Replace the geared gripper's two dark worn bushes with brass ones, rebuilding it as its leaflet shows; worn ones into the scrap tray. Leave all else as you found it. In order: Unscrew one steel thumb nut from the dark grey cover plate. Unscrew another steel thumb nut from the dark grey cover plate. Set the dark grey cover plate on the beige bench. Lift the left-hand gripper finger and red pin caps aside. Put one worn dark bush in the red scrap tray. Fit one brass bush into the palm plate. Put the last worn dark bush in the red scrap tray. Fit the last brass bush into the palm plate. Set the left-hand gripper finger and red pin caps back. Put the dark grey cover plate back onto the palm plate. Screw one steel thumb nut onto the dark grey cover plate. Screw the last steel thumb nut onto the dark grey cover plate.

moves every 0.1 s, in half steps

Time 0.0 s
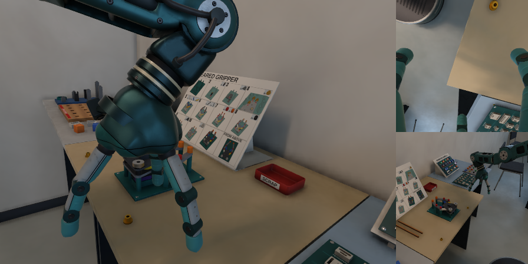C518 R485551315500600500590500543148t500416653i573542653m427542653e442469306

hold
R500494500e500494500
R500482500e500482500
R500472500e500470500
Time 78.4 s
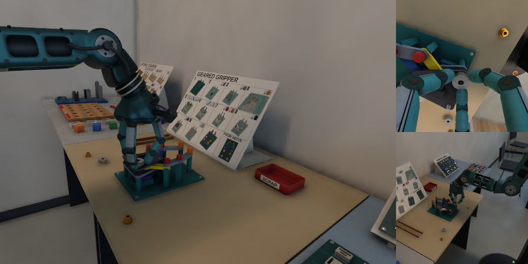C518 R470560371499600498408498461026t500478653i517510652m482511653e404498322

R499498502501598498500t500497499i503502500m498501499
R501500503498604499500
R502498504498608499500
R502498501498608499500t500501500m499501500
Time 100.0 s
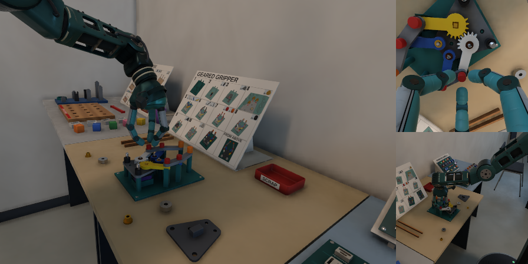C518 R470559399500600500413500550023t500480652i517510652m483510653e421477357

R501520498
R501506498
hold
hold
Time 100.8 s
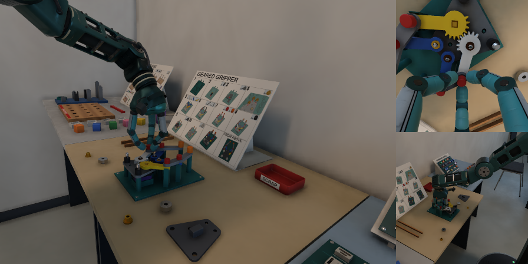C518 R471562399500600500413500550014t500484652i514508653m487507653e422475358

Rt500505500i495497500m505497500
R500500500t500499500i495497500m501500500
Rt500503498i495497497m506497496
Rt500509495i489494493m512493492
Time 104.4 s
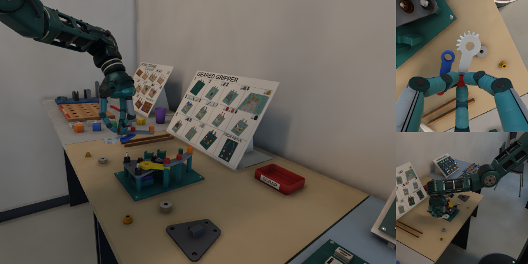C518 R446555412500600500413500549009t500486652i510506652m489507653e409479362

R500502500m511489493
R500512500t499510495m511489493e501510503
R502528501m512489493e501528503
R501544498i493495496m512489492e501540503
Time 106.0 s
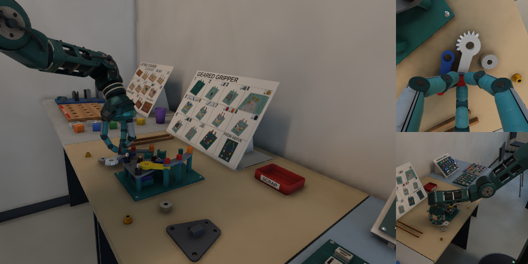C518 R447571412500600500413500549009t500486652i510506653m489507653e409494362

R502512501498498499500t499511494i493495496m512488491
R500522500i493495496m512488492
R500520500500500500500i493495496m512488492
Rt499511495i493495496m512488492
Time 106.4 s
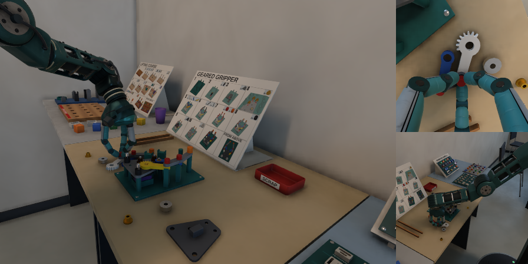C518 R447574413500600500413500549009t500486652i510506652m489507653e409492364

Rt499511495i493495496m512488492
Rt499511494i494495496m512488491
Rt499511495m512490492
Rt500505498i497498499m505494497
Rt500499500i500500501m500500501
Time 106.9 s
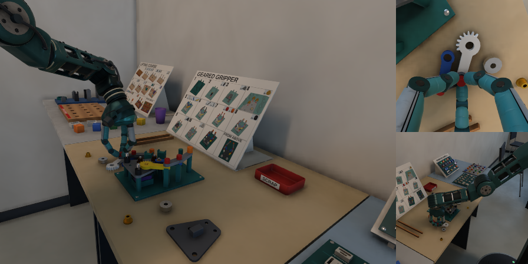C518 R447574412500600500413500549010t500486652i510506652m489507653e410492364

Ri501500500m499501500
Rt500498500i501501499m498501500
Rt500498500i502501499m498501499
Rt500497500i503502500m497502500
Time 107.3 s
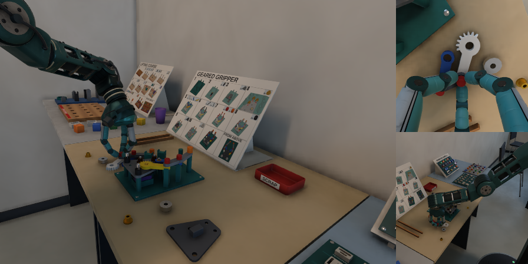C518 R447574412500600500413500549013t500484652i512507653m487508653e410492364

Rt500497500i504502500m496502500
Rt500499500
hold
Rm500500499
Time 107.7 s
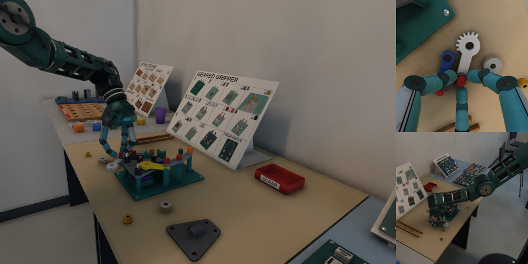C518 R447574412500600500413500549021t500482653i516509652m484510653e410492364

hold
hold
R500492500
R500478500
R510468492
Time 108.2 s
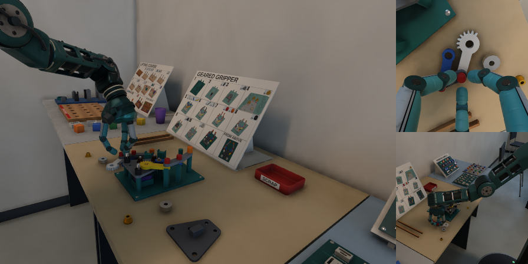C518 R447571413500600500413500549021t500482653i516509652m484509652e409493363

R526462479
R535464473500492500500
R536474471500478500500
R543482469500470500500
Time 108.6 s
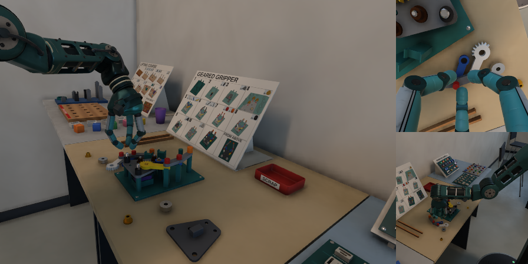C518 R454565407500600500408500540021t500482653i516509652m484509652e410498356

R551482464500466500500
R557480459498466499500
R559480455498466499500
R554484459500466500500
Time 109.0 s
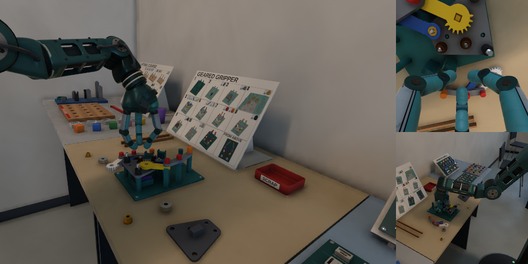C518 R466561398500600499401500516021t500482653i516509652m484509652e413503347

R544488467500466500500
R541496472501474498500
R542508470501486498500
R531522475500496500500
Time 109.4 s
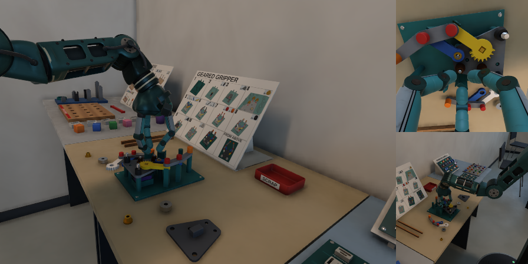C518 R475561392500600500400500500021t500482653i516509652m484509652e415505341

R515536488
R504532498
R499516502
hold
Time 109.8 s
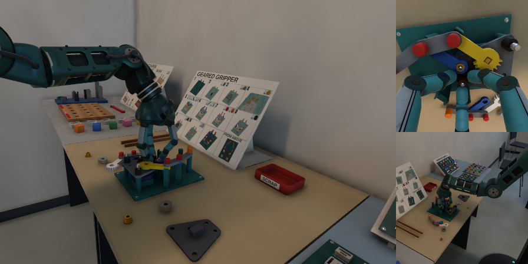C518 R476566391500600500400500500019t500482653i516509652m485508651e416504341

Rm498501501
Rt500501500
Rt500505500i496498500m502499501
R497504501t500505500
Rt500505500i496498500m502499501
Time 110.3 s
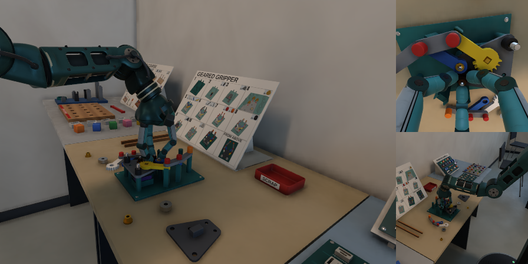C518 R476566391500600500400500500014t500485653i513508652m487508652e416505341

Rt500500499i496498500m503498500
R498504499t500500499i496498500m504498500
Ri501500500m504498500
Rt500506498i496498498m504498498
Rt500508497i493496496m507496495
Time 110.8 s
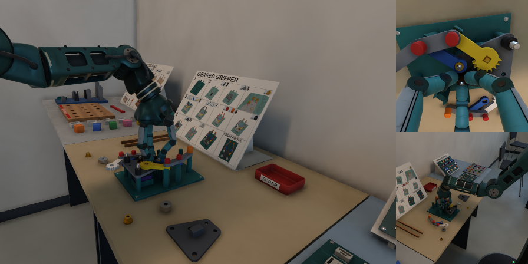C518 R476566391500600500400500500011t500485652i511506652m489507653e416505341

R501496498t500508497i492495495m508495494
R499484497i491495495m510495494
R500474500t500507497i490495495m510494494
R500472500t500507497m509495495
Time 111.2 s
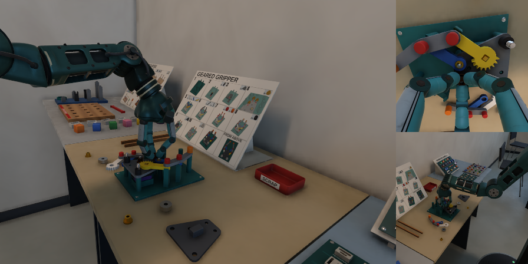C518 R476563391500600500400500500007t500487652i510506651m490506651e416505341

R500478500
hold
R500498500
hold
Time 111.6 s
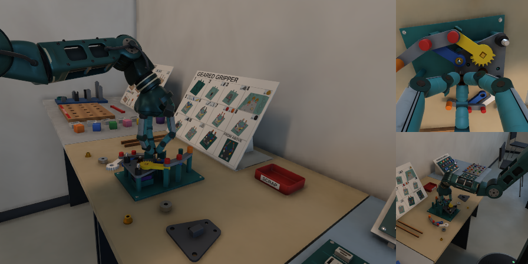C518 R476561391500600500400500500007t500488652i510506652m490506651e416505341

hold
R505492496
R511484488m509496496
R527480470
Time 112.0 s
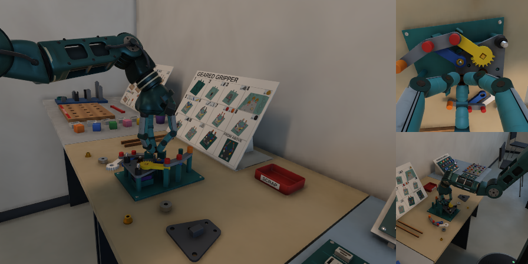C518 R477559390500600500400500500007t500488652i510506652m490506651e416505340

R547482448t500508496i490495494m508496496
R566486431
R573490421
R576494419
